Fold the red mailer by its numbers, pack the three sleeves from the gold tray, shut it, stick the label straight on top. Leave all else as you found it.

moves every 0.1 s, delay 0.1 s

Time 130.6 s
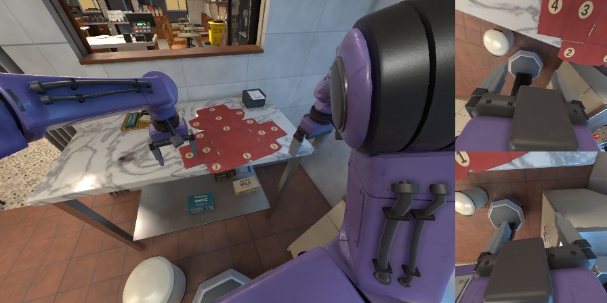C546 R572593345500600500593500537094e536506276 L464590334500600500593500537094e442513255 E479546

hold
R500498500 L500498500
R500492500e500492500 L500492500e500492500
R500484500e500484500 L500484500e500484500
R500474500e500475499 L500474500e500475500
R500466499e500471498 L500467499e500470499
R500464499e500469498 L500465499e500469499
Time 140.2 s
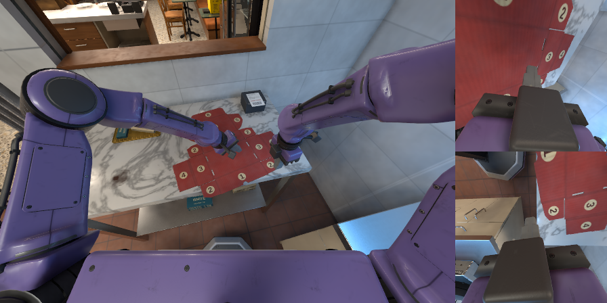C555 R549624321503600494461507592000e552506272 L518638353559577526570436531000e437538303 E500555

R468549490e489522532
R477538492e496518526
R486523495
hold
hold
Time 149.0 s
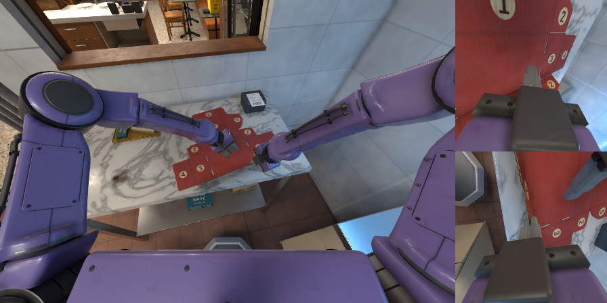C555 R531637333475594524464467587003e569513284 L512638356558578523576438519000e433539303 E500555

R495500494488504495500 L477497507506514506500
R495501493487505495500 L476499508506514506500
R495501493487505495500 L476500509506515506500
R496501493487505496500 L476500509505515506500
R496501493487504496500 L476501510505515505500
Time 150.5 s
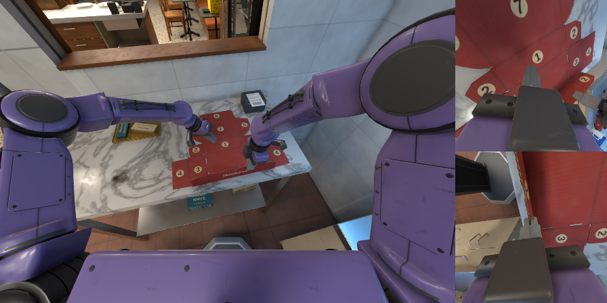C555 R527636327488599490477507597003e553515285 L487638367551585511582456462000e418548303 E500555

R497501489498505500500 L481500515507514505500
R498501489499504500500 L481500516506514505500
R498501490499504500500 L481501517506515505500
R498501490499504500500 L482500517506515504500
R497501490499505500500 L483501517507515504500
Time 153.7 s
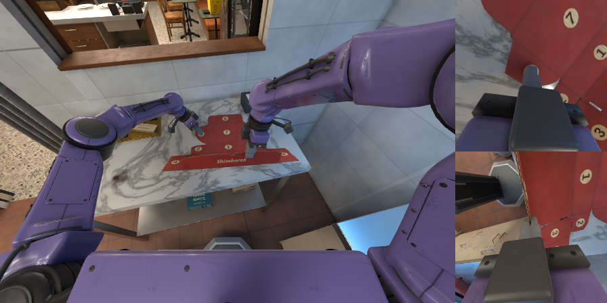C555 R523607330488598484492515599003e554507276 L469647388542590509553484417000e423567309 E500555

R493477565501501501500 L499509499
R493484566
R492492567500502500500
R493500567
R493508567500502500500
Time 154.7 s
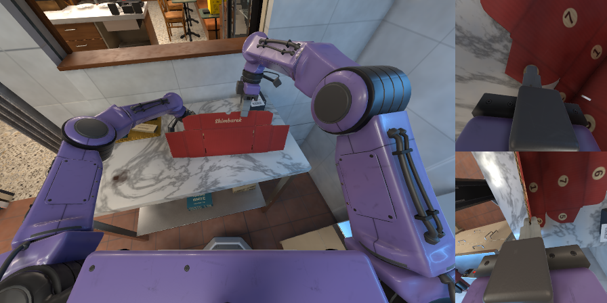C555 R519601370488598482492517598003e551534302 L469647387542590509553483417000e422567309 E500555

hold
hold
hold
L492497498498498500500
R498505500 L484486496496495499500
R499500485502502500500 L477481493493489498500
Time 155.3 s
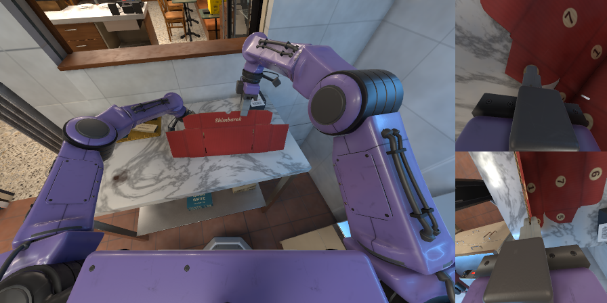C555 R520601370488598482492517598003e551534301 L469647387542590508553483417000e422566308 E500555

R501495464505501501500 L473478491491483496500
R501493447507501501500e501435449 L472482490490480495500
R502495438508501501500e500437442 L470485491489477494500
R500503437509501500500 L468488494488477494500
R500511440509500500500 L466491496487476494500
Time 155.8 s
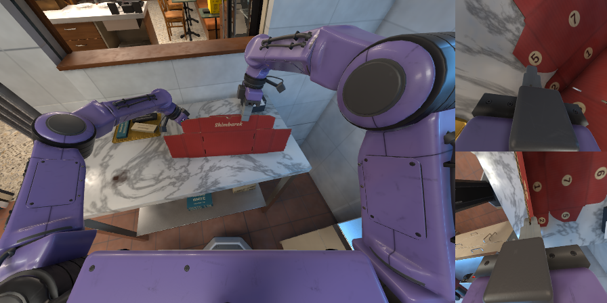C555 R520599354486599490493509599003e552515286 L457640384546589508570470436000e413560304 E500555

R500521443509500500500 L466492497487476494500
R501529446509500500500e506475460 L468491497488477494500e480498489
R502536450509500500500e506482470 L475493500491483496500
R501542454509500500500 L484495503494489497500
R500550460508500500500 L493501501494491496500
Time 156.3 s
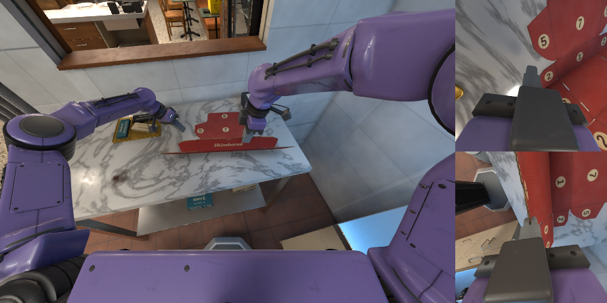C555 R520607335485599502493497600002e554504270 L447637382549587508581458460000e407559301 E500555

R499555468508500500500 L498506497492490492500
R498554477507500500500 L501510490489487489500
R497550486507500500500 L502511486487486487500
R497546494506500500500 L503511484486485486500
R497544499505499500500 L503511483486484486500
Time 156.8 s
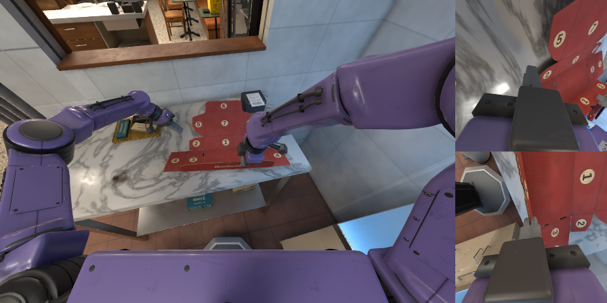C555 R520626325485598512494487599002e551507273 L446639380558582506580445478000e405563299 E500555

R496534504504500500500 L504511484485484486500
R496521508 L503510485486485487500
L503508488489489490500
R498503505
hold
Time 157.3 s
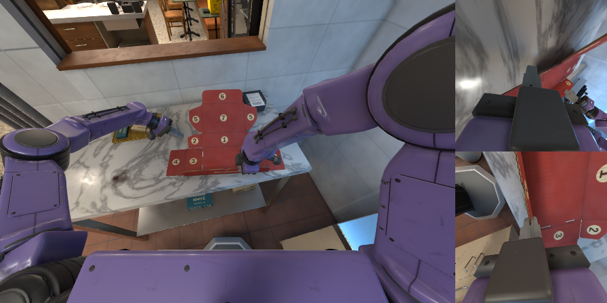C555 R518636326484597517494482598003e548511278 L448643374569572505572431503000e400566297 E500555

L501501499499499499500
hold
hold
L507509501
L516515501500501500500
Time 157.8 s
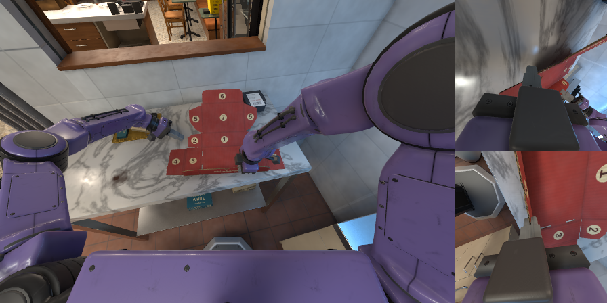C555 R518636327484597517494482598002e547511279 L448643374570571505571429505000e400566297 E500555

L525515501
L530507500
L530493496500500502500
L530481491500500506500
L527474487499500513500
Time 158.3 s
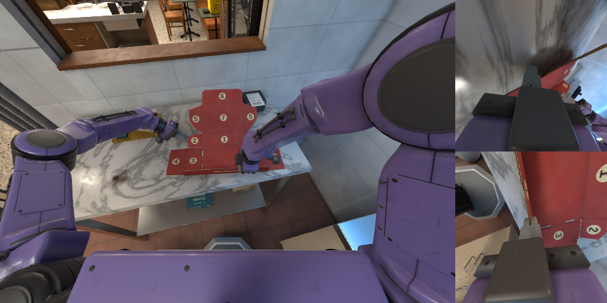C555 R518636327485597517494482598003e547511278 L457646373570571504571430505000e403565299 E500555

L524473486499500520500
R500502500499498500500 L523478487498500525500
L521484490498500528500
L521489493498500529500e547455508
L522492496498500529500e556462509
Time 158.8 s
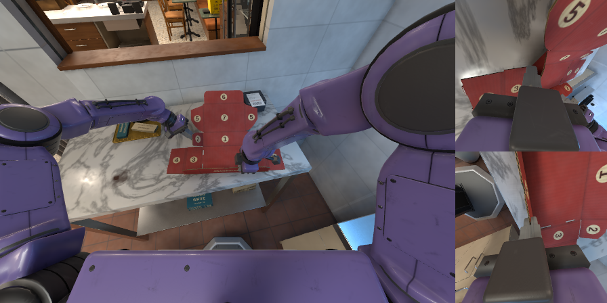C555 R518636327485597517495482598003e547511278 L465637369549587503587451506000e413546300 E500555

L523494500498500529500
L524497503499500529500
L527502507499500528500
L529508510499500527500
L530517515499500520500
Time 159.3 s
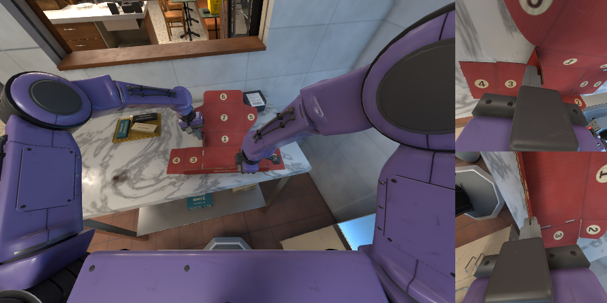C555 R518636327485597517495482598003e547511278 L475636369511599500599489506000e437539304 E500555

L529524517
L521522514
L512512508500501502500
L502488500501505499500
L496467492501511497500
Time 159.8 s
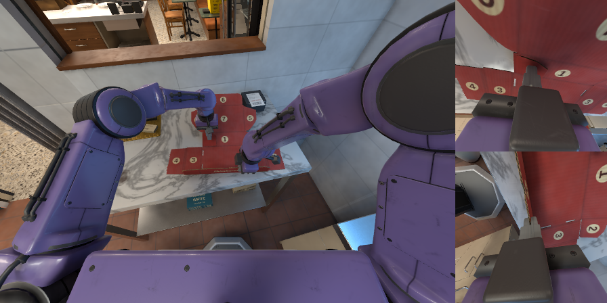C555 R518636327485597517494482598003e547511278 L482642373500600499600500506000e450547307 E500555

L491457478501517496500
L487460464501522496500e462451477
L483471448501525496500
L481481436502527496500
L480488428502528496500
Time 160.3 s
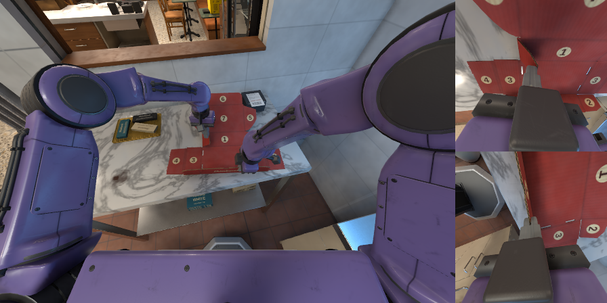C555 R518636327485597517494482598002e547511278 L478629363504600501599496483000e437530299 E500555

L480492424502528496500
L480493423502528496500e451471460
L480494423501528496500
L480495423501528496500
L481499427501528496500
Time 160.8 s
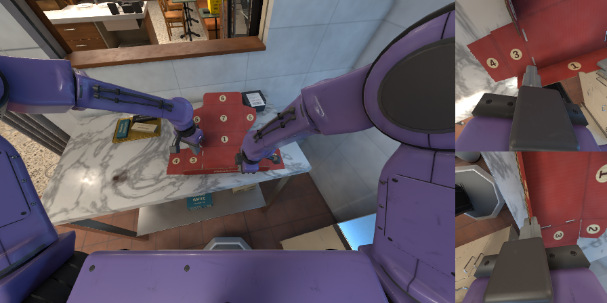C555 R518636327484597517494482598002e547511279 L470625332511599502584492447000e419518284 E500555

L484511441502526497500
L489525458502522498500
L493538478501519499500e492514512
L494543494501516500500e498520523
L491533513501516500500e493525523
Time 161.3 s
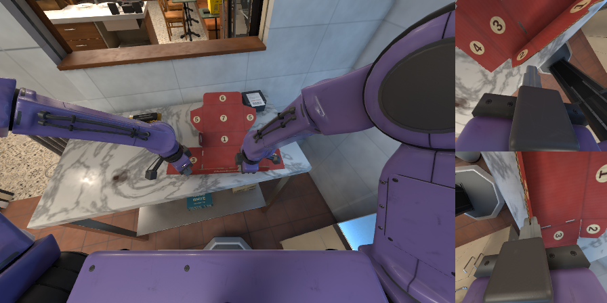C555 R518636327484597517494482598002e547511279 L466632317514599501567492426000e412519281 E500555

L489519528502516500500e488525518
L494506540502517500500
L503501545502517500500
L517500543502517500500
L530500538503516500500
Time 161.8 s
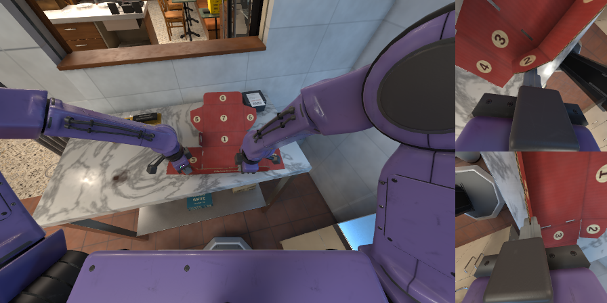C555 R518636327485597517494482598002e547511278 L464638328514599500550493413000e410528288 E500555

L541500525503516500500
L547500512503516500500
L547500495503516500500e528503515
L543500484503514500500
L531500482502510499500
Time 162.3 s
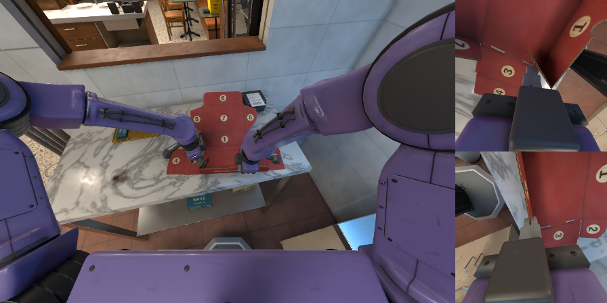C555 R518636327485597517494482598002e547511278 L479638334513599500530496405000e420531295 E500555

L518498488501507499500
L505485499501508499500
L498472505502510500500
L497464503505512500500
L500466495508512501500
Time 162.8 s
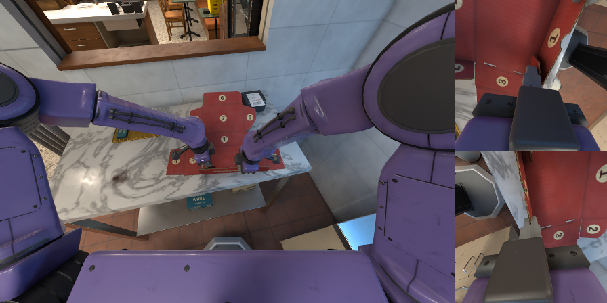C555 R518636327485597517493482598002e547511278 L484632332514599502517499401000e420528294 E500555

L505479480513511502500e501473478
L510491470516508502500e515467477
L509499472514505502500e518472481
Le514482488
hold
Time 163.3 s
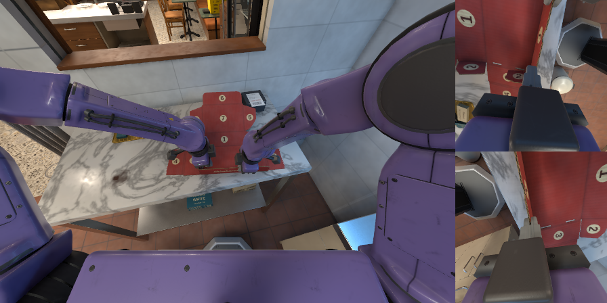C555 R518636327485597517493481598002e547511279 L486627324512598517507516402000e423518287 E500555

hold
hold
hold
L500500500500500500530
hold
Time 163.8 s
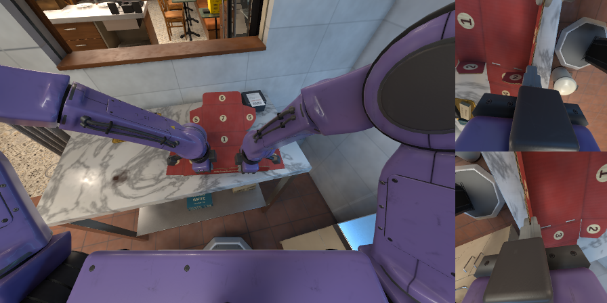C555 R518636327485597517493482598003e547511278 L487627323512598518506517402000e423518286 E500555

hold
hold
L500502501
L501509502
L502517504
L503525506
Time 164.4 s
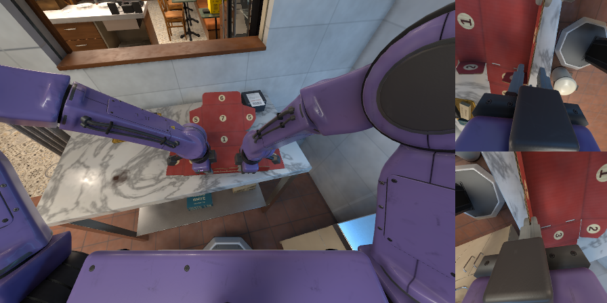C555 R518636327485597517493482598003e547511278 L487628323512598518506517402030e425518287 E500555

L503527506
L502521505
hold
hold
hold
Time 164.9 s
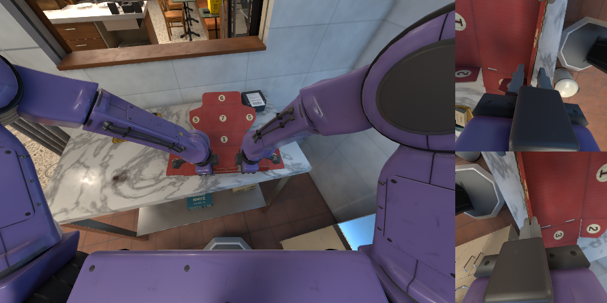C555 R518636327485597517493482598002e547511278 L488636325512598518506517402030e429521291 E500555

hold
L500501501500500500470
hold
hold
hold
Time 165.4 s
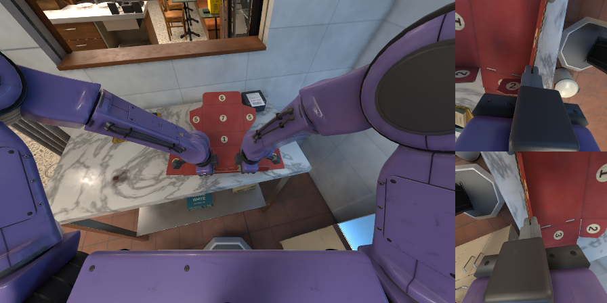C555 R518636327485597517493482598002e547511278 L488636325512598518507518402003e429521291 E500555

hold
hold
R500502500499500500512
hold
hold
hold
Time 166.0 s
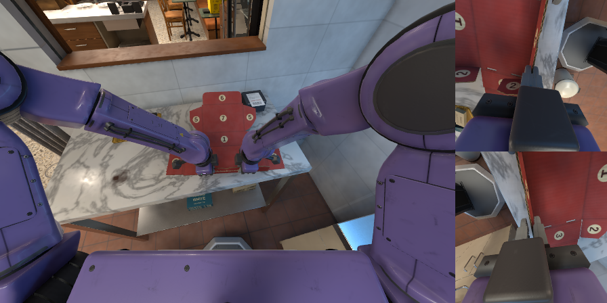C555 R518636327485598516493482598014e547511278 L487636325512598518506518402003e429521290 E500555

R502491498
R507476495
R515468492497504501500
R525472490494511501500
R533483488490517501500
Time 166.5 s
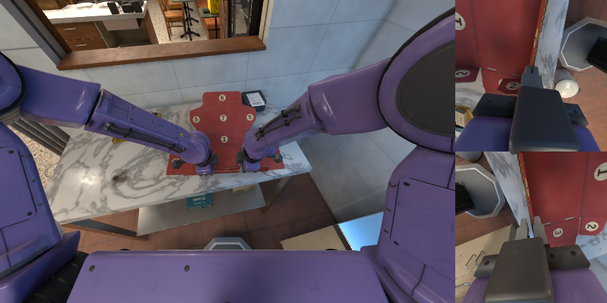C555 R521630325485598516495483598014e551507273 L488636325512598518506518402003e430521291 E500555

R538493489488521501500e515493494
R540499489486522501500e514497499
R539502490486522501500
R534510490487522501500
R527522492490522501500
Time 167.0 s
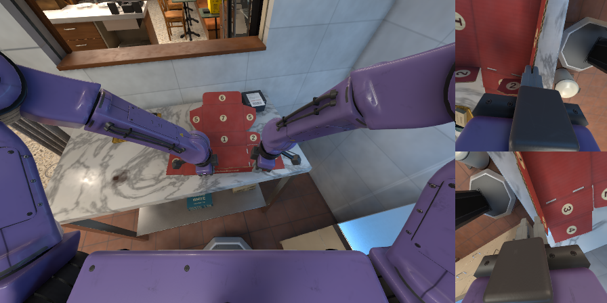C555 R534628321486599504521499598014e557505272 L488636325512598518506518402003e429521290 E500555

R520530498493522500500
R516532506495522500500
R513525517496522499500
R511514529497522499500
R504506538497522499500
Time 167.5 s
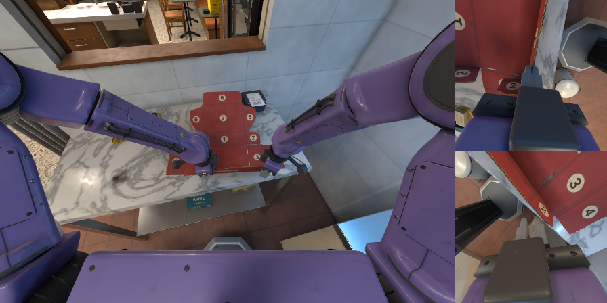C555 R542637323486599499548508587014e557511282 L488636325512598518506518402003e429521290 E500555

R495501544497523500500
R483500542497523500500
R472500537497524500500
R463500527497524500500e477514509
R456500515497525500500e481510505
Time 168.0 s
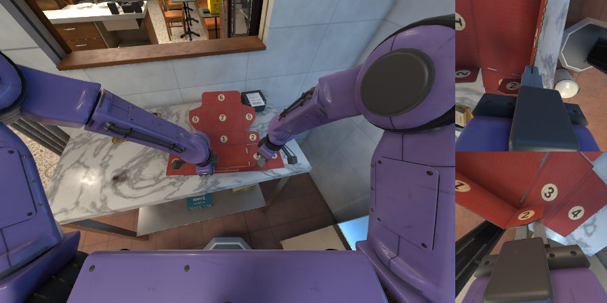C555 R538638337486599499571511569015e549518287 L487636325512598519508518402003e430520290 E500555

R454500502497525500500e485505500
R455500489497525500500e487500495
R464500484498521500500e491497493
R476499486
R489493493498510501500
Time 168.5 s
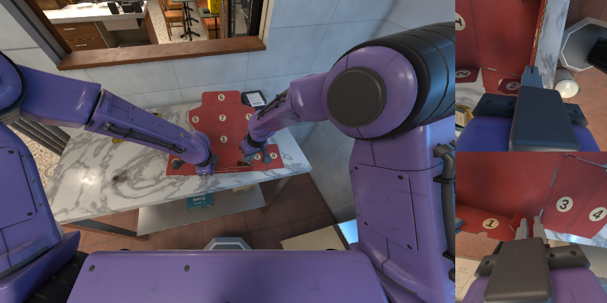C555 R522638337487599499589512544014e545518286 L487636325512598519507518402003e430521290 E500555

R499482502498511503500e516491496
R504470507497515505500
R506463510496518506500
R506466508496516506500
R504477506
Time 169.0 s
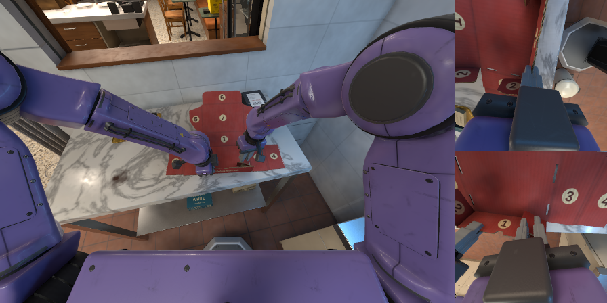C555 R522629338481598499595518525014e550514283 L487636325512598518507518402003e429521290 E500555

R502488503
R500496501500502501500
hold
hold
R500500500
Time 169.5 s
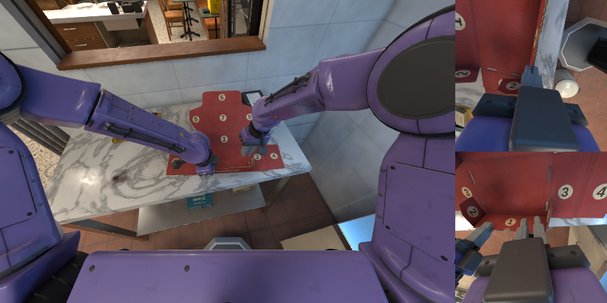C555 R522626339479598499596521520014e552513282 L488636325512598518507518402003e429521290 E500555

hold
hold
R515498516498504505486
R530498532496508511500
R544500548495511516500
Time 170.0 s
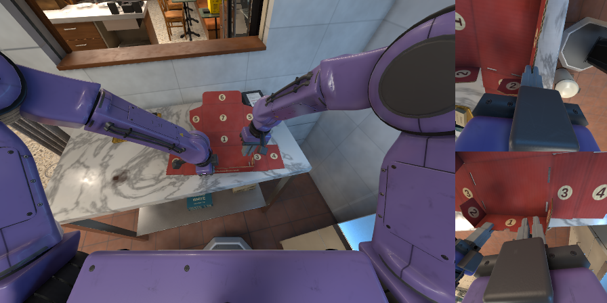C555 R525625342476597498595524518000e556514285 L488636325512597519506518402003e430521291 E500555

R550506555495511520500
R549515558496508522500
R545523558497505523500
R540530558498502524500
R538534558499501524500
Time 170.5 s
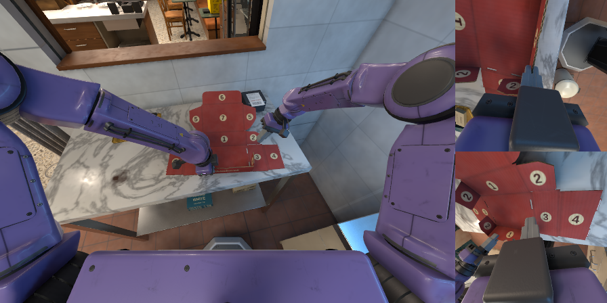C555 R541630363450586496586550506000e580531299 L487636325512598519507518402003e429521290 E500555

R534538555499501523500
R528539550499501521500
R513538536500501515500
R496533522
R480523509
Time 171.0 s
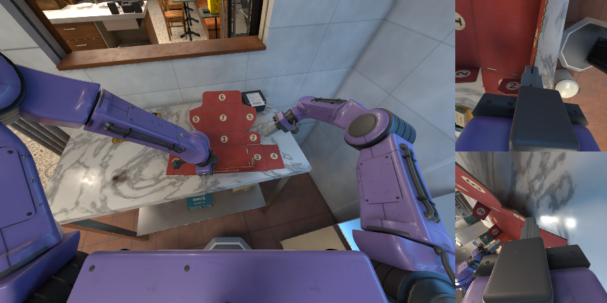C555 R549645380430571494571570505000e586565308 L487636325512598518507518402003e429521290 E500555

R470510502
R467495496501500498500
R469482491501500494500
R472475486501500487500
R476474484501500480500
